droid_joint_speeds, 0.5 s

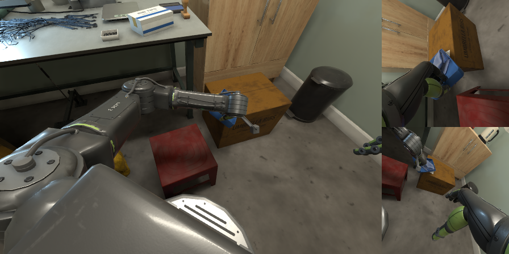R joints 100 84 -74 139 -89 75 -147, 343 -251 686, 0 1 -100, 91 41 0, 96, tips 15 -12 123, 21 106 124, 4 106 125, -13 107 122, -28 104 102. L joints 69 24 -86 93 31 -86 50, 543 111 455, 1 42 -91, -97 21 9, 0, tips 15 -41 124, 20 -54 125, 2 -51 125, -12 -50 122, -28 -51 109. Torso joints 21. Camera 86 33 981, 53 28 -80, 46 -89 0

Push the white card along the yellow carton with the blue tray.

[0.00, 0.00, 0.00, 0.00, 0.00, 0.00, 0.00, 0.00, 0.000, 0.000, 0.000, 0.000, 0.000, 0.000, 0.000, 0.000, 0.000, 0.000, 0.000, 0.000, 0.000, 0.000, 0.000, -0.02, 0.07, 0.00, 0.10, -0.01, -0.02, 0.02, 1.00, 0.000, 0.000, 0.000, 0.000, 0.000, 0.000, 0.001, 0.003, -0.002, 0.000, 0.000, 0.000, 0.001, 0.003, -0.001, 0.000]
